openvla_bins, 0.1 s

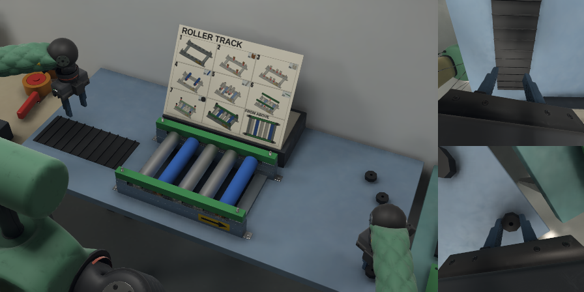R 412 333 1524, 1 72 69, 61 54 -57, 34. L -453 -122 1806, 1 72 69, 60 -56 57, 51. Base. Camera 1322, -1 -72 -69

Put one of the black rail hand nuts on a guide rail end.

127 122 122 128 128 128 0 128 128 128 128 128 128 119 128 128 128
